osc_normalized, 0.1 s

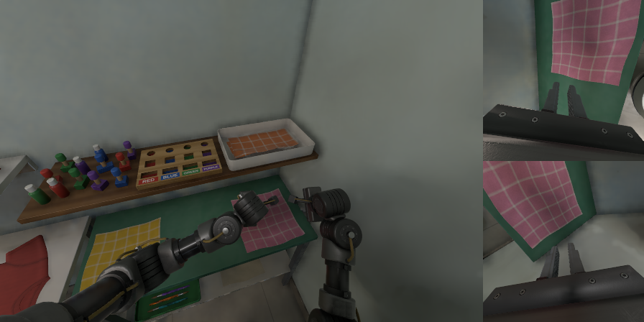R 559 -239 901, 55 4 -83, 83 6 56, 18. L 542 -16 901, 55 4 -83, -83 -7 -56, 18. Base. Head 0 41. Camera 134 0 1501, 75 0 -66, 0 -100 0

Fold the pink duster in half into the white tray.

[0.000, -0.001, -0.058, 0.000, 0.000, 0.000, 0.67, 0.000, 0.000, -0.055, 0.000, 0.000, 0.000, 0.68, 0.000, 0.000, 0.000, 0.000, 0.000]
